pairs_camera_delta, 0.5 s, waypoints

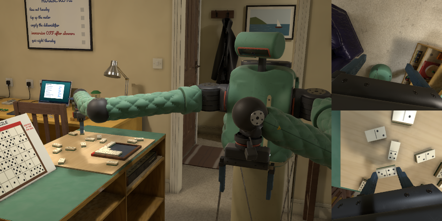R -503 118 2093, -1 97 23, 20 22 -95, 53. L 210 212 925, -1 98 22, -93 -9 35, 110. Base. Camera 652, 1 -98 -22

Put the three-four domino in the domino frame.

R: position x=+125 y=+23 z=-128 rotation rx=+0.4 ry=-31.0 rz=-7.2 grip=-8 | L: position x=+0 y=+1 z=-1 rotation rx=+0.0 ry=+0.0 rz=+0.1 | base forward=+0 left=+0 turn_left=+0.0
